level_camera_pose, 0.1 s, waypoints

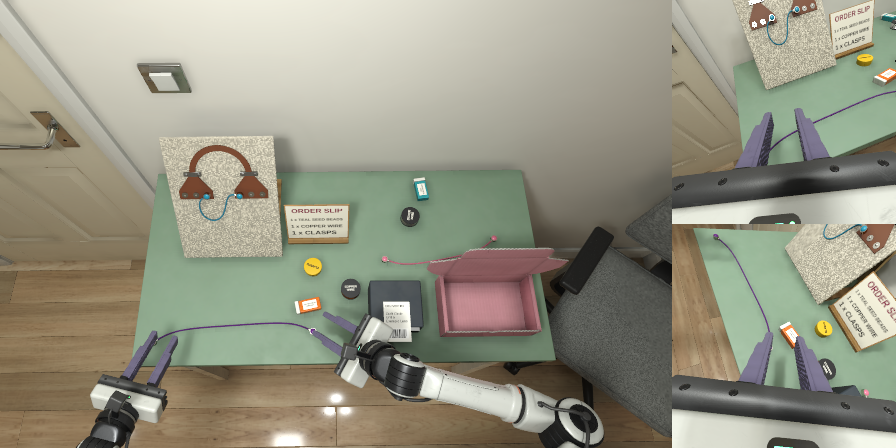R -23 1054 192, -56 69 46, 49 -17 85, 34. L -370 1050 160, 17 50 85, 97 6 -23, 34. Base. Camera 1165, 0 92 38, 100 0 0
R494763298444569546549483585034 L407763290517550585597506477034 B500500500

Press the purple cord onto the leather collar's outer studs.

R492774296443566549562496578034 L395773287507559580599501490034
